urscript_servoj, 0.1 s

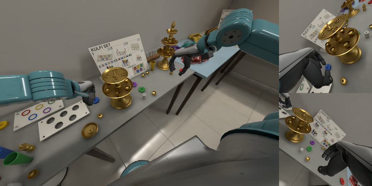R joints 112 92 -87 131 83 -70 30, 409 -353 256, 1 0 -100, 98 20 1, 30, tips 15 25 124, 24 70 125, 6 70 125. L joints 112 31 -109 119 57 -64 83, 481 61 166, 0 0 -100, -96 29 0, 10, tips 18 -29 107, 18 -65 108, 6 -44 74. Torso joints 299. Base. Head -24 50. Camera 142 -32 530, 59 -27 -76, -41 -91 0
servoj([1.9496, 1.6095, -1.5250, 2.2924, 1.4443, -1.2194, 0.5256]) # right
rq_move(175) # right
set_thumb([0.015, 0.025, 0.124]) # right
set_index([0.024, 0.070, 0.125]) # right
set_middle([0.006, 0.070, 0.125]) # right
servoj([1.9526, 0.5368, -1.9054, 2.0733, 0.9899, -1.1196, 1.4423]) # left
rq_move(229) # left
set_thumb([0.018, -0.029, 0.107]) # left
set_index([0.018, -0.065, 0.108]) # left
set_middle([0.006, -0.044, 0.074]) # left
set_torso([0.299])
set_base([0.000, 0.000, 0.0000])
set_head([-0.4263, 0.8657])

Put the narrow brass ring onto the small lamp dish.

set_thumb([0.015, 0.026, 0.124]) # right
servoj([1.8687, 0.4897, -1.9285, 2.0635, 0.8820, -1.2296, 1.6477]) # left
rq_move(180) # left
set_thumb([0.014, -0.016, 0.108]) # left
set_index([0.016, -0.077, 0.107]) # left
set_middle([0.006, -0.043, 0.075]) # left
set_base([0.000, 0.000, 0.0002])
